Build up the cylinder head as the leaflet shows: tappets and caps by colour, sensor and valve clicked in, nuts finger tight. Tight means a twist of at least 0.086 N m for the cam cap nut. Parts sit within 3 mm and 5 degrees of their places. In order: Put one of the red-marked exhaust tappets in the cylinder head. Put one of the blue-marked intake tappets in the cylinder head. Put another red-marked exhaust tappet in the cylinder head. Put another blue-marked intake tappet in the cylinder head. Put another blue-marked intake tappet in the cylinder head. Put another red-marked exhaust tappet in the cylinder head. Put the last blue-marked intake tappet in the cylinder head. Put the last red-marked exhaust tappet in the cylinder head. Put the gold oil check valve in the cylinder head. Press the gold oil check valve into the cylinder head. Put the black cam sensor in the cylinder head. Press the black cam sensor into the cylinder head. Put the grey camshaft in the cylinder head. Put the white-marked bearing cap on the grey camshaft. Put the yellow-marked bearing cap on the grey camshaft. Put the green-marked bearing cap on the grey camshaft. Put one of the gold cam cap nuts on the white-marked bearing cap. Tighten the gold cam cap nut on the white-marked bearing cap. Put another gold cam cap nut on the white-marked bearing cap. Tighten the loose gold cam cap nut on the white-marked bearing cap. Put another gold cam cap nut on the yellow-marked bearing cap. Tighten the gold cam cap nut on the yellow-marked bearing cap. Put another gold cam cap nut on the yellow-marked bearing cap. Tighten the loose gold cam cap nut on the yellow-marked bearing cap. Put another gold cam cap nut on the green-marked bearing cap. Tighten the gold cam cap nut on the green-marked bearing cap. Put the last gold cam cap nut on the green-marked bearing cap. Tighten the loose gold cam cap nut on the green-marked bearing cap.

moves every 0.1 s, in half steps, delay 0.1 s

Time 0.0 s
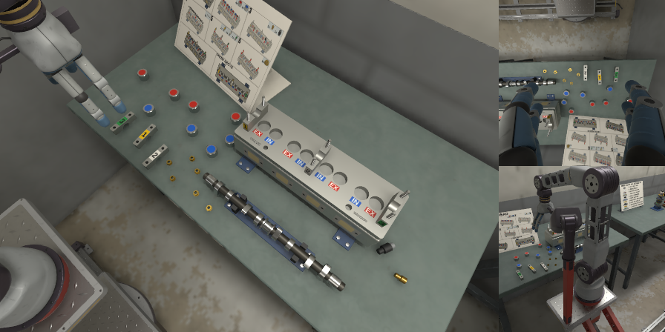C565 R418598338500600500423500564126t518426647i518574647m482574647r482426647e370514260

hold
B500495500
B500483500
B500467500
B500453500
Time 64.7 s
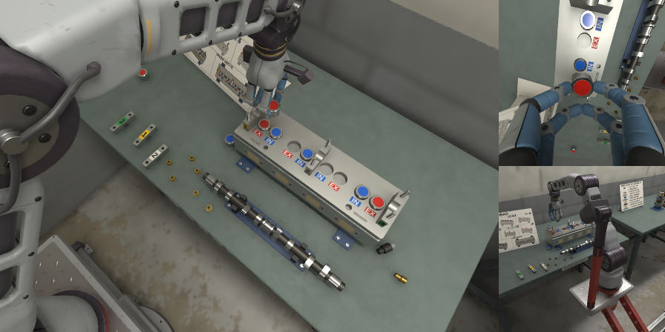C565 R504629353499600500452500412028t519479647i518524647m482505642r482494642e443539287

R564564457500514497500
R542570472500510497500
R523566485
R509554495500502500500
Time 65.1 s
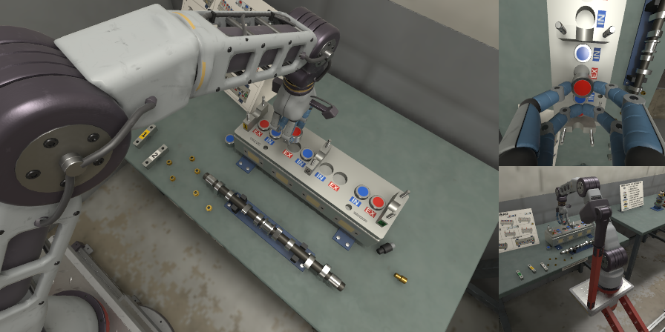C565 R516642346500600500443500417028t519479647i518524647m482505642r482494642e452544286

R501536498
R500518500
hold
hold
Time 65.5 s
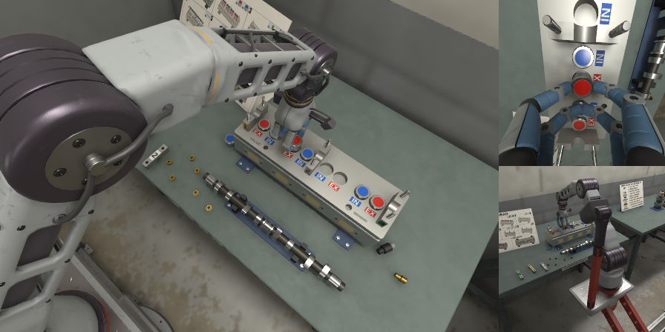C565 R517649345500600500443500418028t519479647i518524647m482505642r482494642e454547288

hold
R499506502
R499510502
R500512500
R500508500
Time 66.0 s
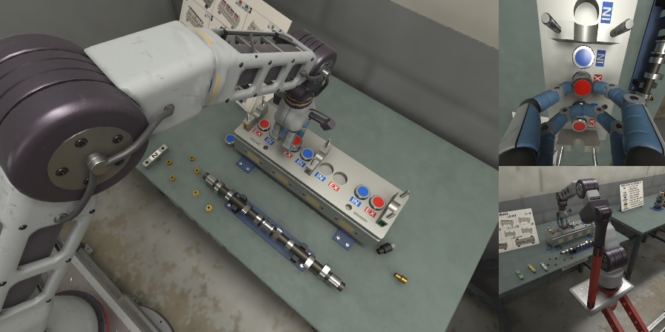C565 R517650346500600500443500418028t519479647i518524647m482505642r482494642e455548288

R500508500
R500508500
R500508500
R500512500
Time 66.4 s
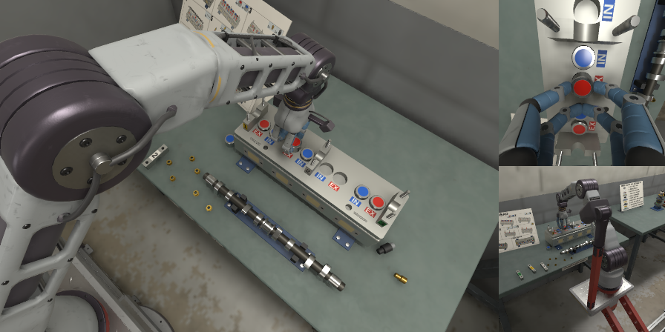C565 R517652345500600500443500418028t519479647i518523647m482505642r482494642e455548288

R500510500
R500510500
R500506500
hold
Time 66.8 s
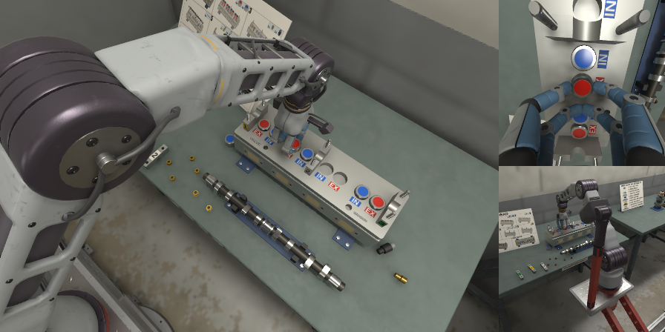C565 R517654345500600500443500418028t519479647i518523647m482505642r482494642e456549289

hold
Rt500515495i500478493m500492497r500508497
Rt500505498i500492498m500497499r500503499
Rt500499500i500501500m500500499r500499500
R500502500m500501500
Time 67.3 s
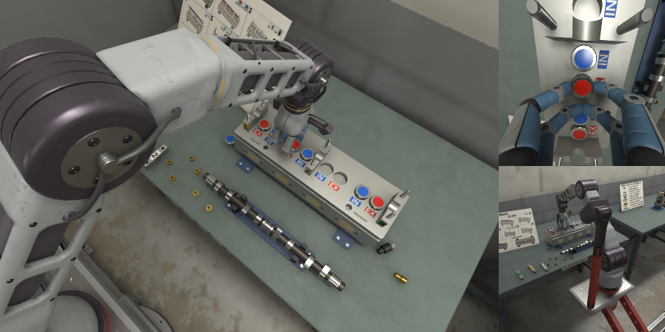C565 R517654345500600500443500418030t519478647i518524647m482506642r482494642e456549289

Rr500499500
Rt500500499i500501500m500501500r500499500
Rt500498500i500503500m500503500r500497500
Rt500494500i500507500m500511502r500488502
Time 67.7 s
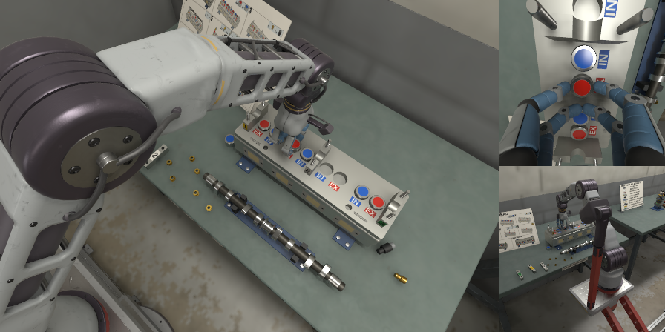C565 R517654345500600500443500418033t519476647i518525647m482508642r482492642e456549289

Rt500491500i500512500m500519504r500479504
Rt500492500i500513500m500519504r500481504
Ri500511499m500514502r500487502
Rt499500500i500508500r500494501
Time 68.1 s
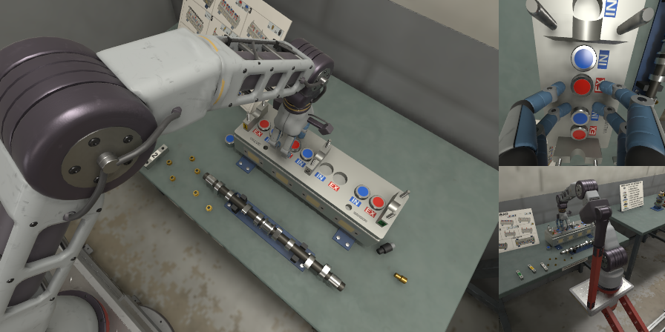C565 R517654345500600500443500418053t519467647i518536646m482526646r482473646e456549289

Ri500504500m500504500
Ri500500501r500498500
Ri500495500
hold
Ri500495500
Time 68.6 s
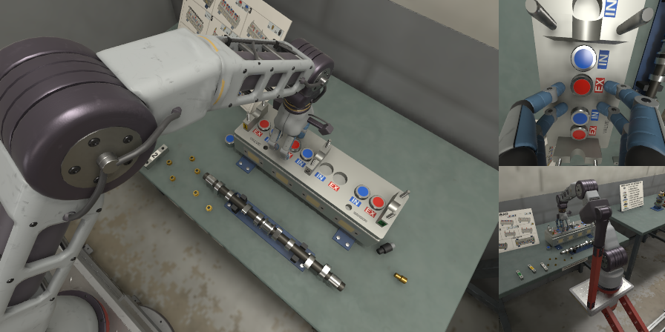C565 R517654345500600500443500418056t518468647i518540647m482531646r482468646e456549289

R500498500i500495500
R500484500i500495500
R499466502500498500500t500505499i500495499m500495499r500506499
R496442502500494500500t500512497i500487497m500485497r500515497
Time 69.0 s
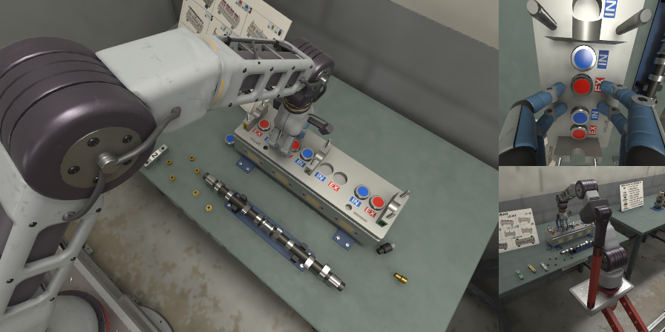C565 R517653345500600500443500418050t518468647i518534646m482531646r482468646e455549289

R495424503500488500500t500501500i500498501m500499501r500501501
R485410506500470500500i500501501
R475410511500452500500
R467420514500436500500m500503500r500497500
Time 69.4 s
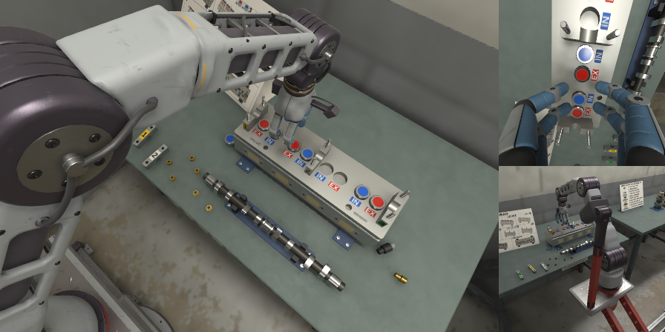C565 R516638346500600500453500412041t518472646i518529646m482527646r482473646e451543286

R463440516499428502500
R462458518499424502500
R462468518500422500500
R462478518500422500500
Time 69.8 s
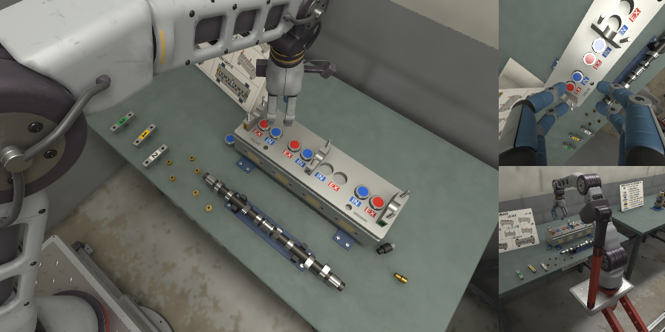C565 R508625349500600500501500400044t518470647i518530646m482530647r482470646e445538284

R462484518500422500500
R462492518500422500500
R462494518500422500500
R462500518500422500500
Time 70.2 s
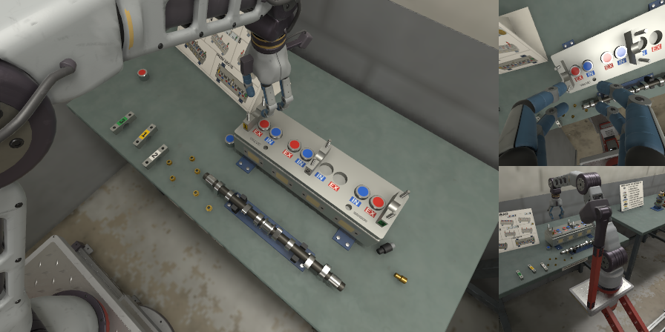C565 R500621353500600500556500417044t518470647i518530646m482530646r482470646e440536284

R462506518500422500500
R462510518500422500500
R462514518499422502500
R462520518499424502500
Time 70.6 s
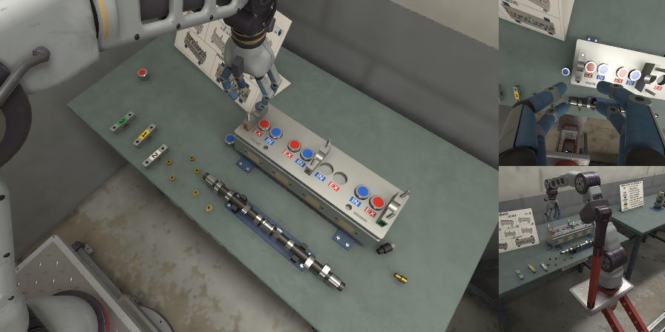C565 R492622356501600500592500460044t518470647i518530646m482530646r482470646e436534285

R462526518500424500500
R462534518502422501500
R462542518502422501500
R463556519500424500500
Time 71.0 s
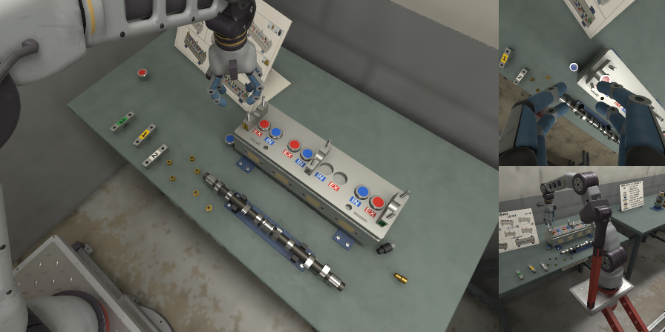C565 R483627360500600500599500516044t518470647i518530646m482530646r482470646e433534287

R465570517500428500500
R469590516500436500500
R474604512500446500500
R481612507500462500500
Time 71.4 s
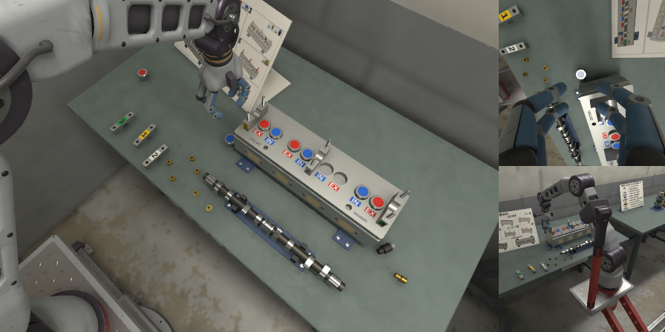C565 R476642364500600500578500563044t518470647i518530646m482530646r482470646e432537292

R489610504500478500500
R496594502
R499576502
R500552500
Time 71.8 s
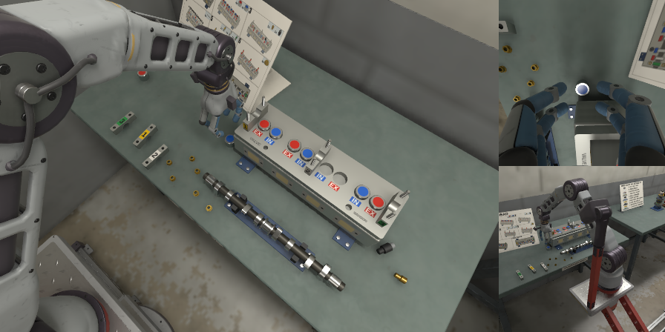C565 R473664365500600499564501577044t518470647i518530646m482530646r482470646e436545301

R500536500
R500518500
hold
hold
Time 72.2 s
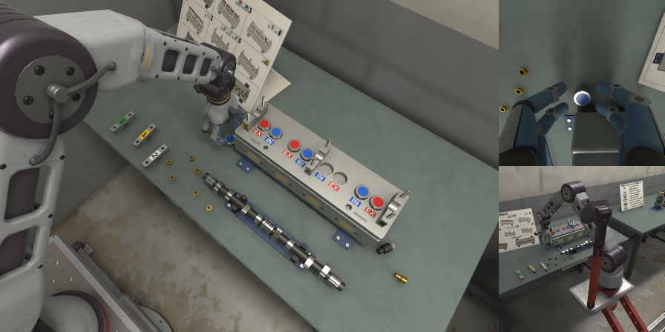C565 R473673365500600499564500577044t518470647i518530646m482530646r482470646e438549304

hold
R500510500
R500522500
R500528500
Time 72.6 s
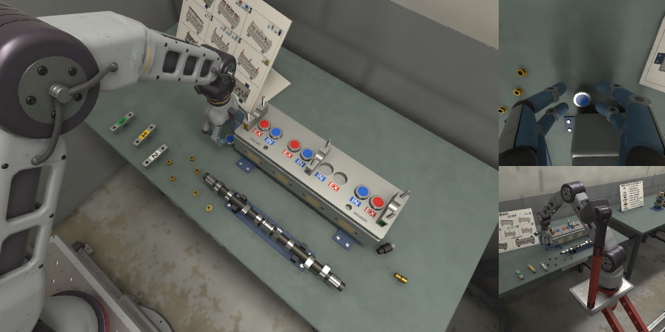C565 R473674365500600500564500577044t518470647i518530646m482530646r482470646e438550304

R500526500t500502500i500499500m500498500r500501500
R500522500t500505500i500495500m500495500r500505500
R500518500t500508500i500492500m500492500r500508500
Rt500510500i500490500m500490500r500511500
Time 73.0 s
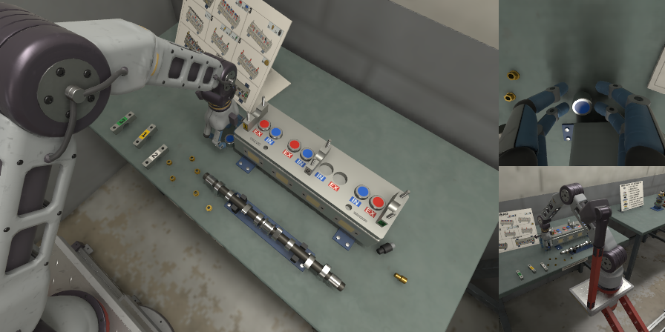C565 R473679365500600499564500577038t518474647i518528646m482527646r482473646e439552306

R502504501t501505500i500490500m500495500r500510500
Rt501505500i500496500m500501500r500499500
Rt500503500i500496500
Rt500504498i500496498m500491497r500509497
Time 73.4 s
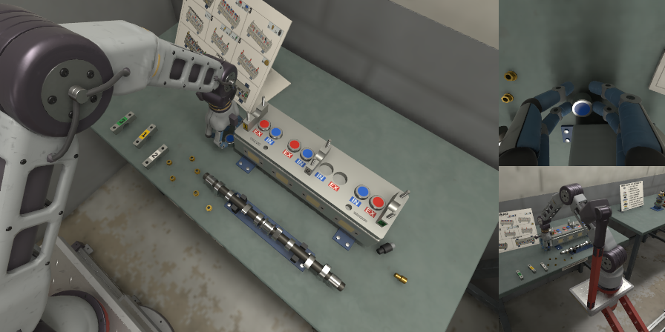C565 R474680365500600499564500577020t519482647i518518646m482525647r482476647e439553307

Rt500508496i500487495m500482494r500519494
Rt500513494i500480491m500474490r500526490
Rt500512495i500482492m500473489r500527489
Rt500507497i500490495
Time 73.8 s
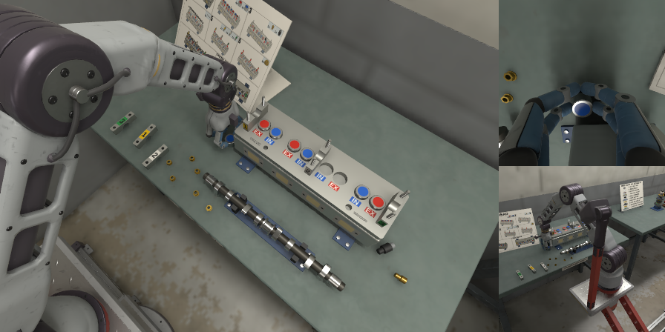C565 R474680365500600500564500577000t519492642i518504641m482523646r482478646e439553307

Rt500502499i500497499m500478492r500522492
R496496502t500495502i500507503m500488497r500512497
R492494506t500491504i500512505m500494499r500506499
R483494514t500493503
R478498520t500502499i500498499m500484495r500516495
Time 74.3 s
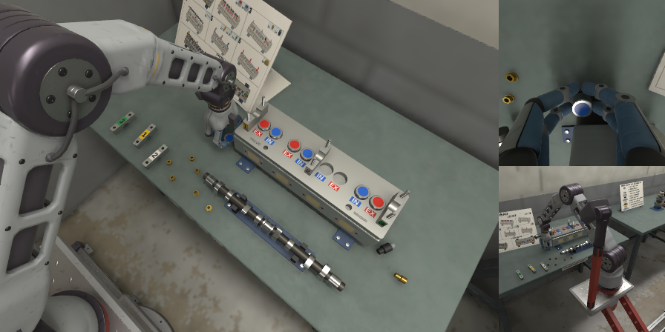C565 R473680366500600500564500577006t519488644i518509643m482523647r482477647e439553307

R475500521500498500500t500512495i500485493m500475491r500525490
R480502517t500513494i500482491m500473489r500527488
R484502513i500488495r500527489
R491504508t500502499i500496498m500477491r500523491
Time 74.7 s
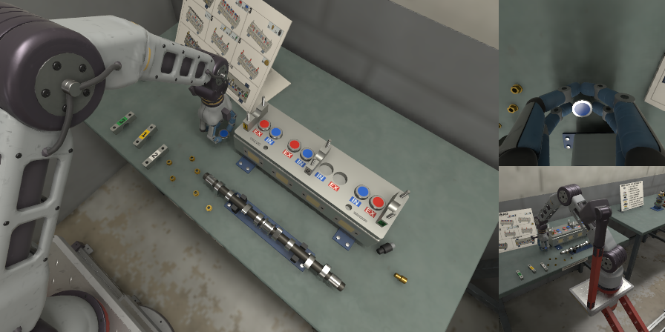C565 R468680370500600500564500577000t519493642i518505641m482523647r482478647e436554309

Rt500495502i500506503m500487496r500513496
R499502502t500491503i500512504m500494498r500506498
hold
R500500500t500501499i500498499m500484495r500515495
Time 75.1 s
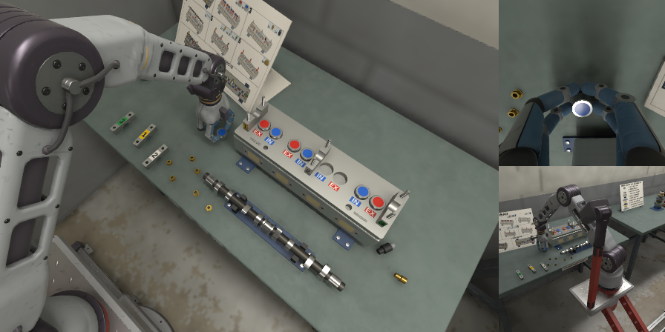C565 R467680371500600500564500577005t519488644i518509643m482523647r482477647e436554309

Rt500511496i500485494m500475491r500525491
Rt500513495i500482492m500473489r500527489
Ri500488494
Rt500505498i500493497
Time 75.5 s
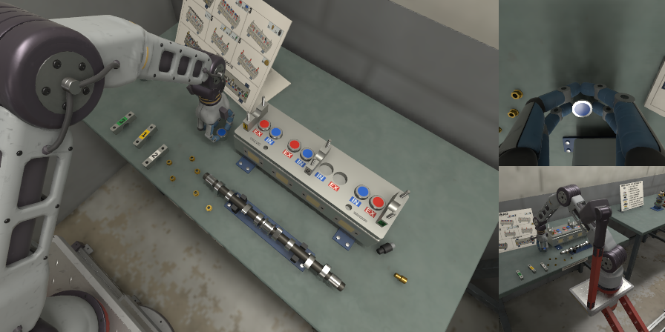C565 R467680371500600500564500577000t519492642i518504641m482522647r482478647e435554309

Rt500497500i500501500m500482493r500518493
Rt500485503i500516504m500497498r500503498
Rt500477504i500527505m500508500r500492500
Rt500480503i500525504m500509500r500490500
Ri500515502m500509500r500490500
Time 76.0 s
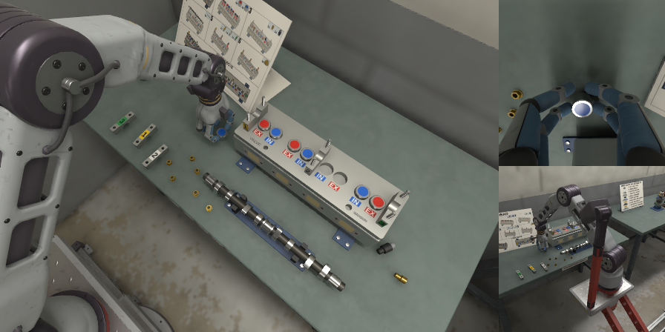C565 R467680371500600500564500577023t519479645i518517645m482525646r482476646e436554309

Rm500504500r500496500
Rt500500501i500501500
Rt500501500
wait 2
R507488495
